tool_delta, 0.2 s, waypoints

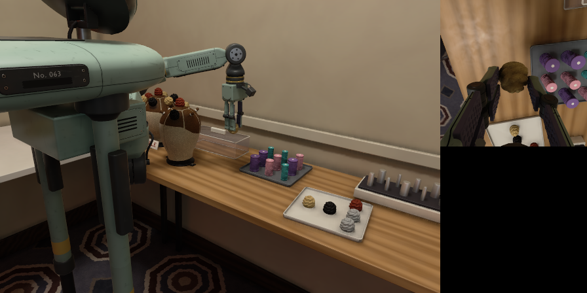R 64 305 1102, 4 100 1, 69 -4 72, 37. Base. Camera 518, 1 34 94, 100 -3 0

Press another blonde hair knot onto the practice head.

R549489479497511489489 B500500500
